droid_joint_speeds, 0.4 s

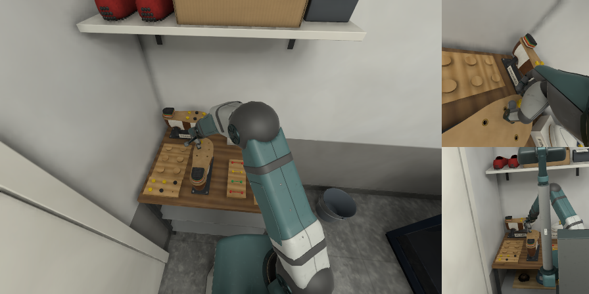R joints -33 41 96 6 0, 584 361 145, 1 0 -100, 83 55 1, 17, tips 17 24 106, 17 69 108, 6 43 75. Torso joints 652. Base. Head 5 50. Camera 17 179 813, 64 6 -77, 9 -100 0

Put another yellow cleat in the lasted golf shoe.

[-0.32, 0.05, 0.12, -0.17, -0.01, 0.82, 0.000, 0.000, 0.000, 0.000, 0.000, 0.000, 0.000, 0.000, 0.000, 0.000, 0.000, 0.000, 0.000, 0.00, 0.00]
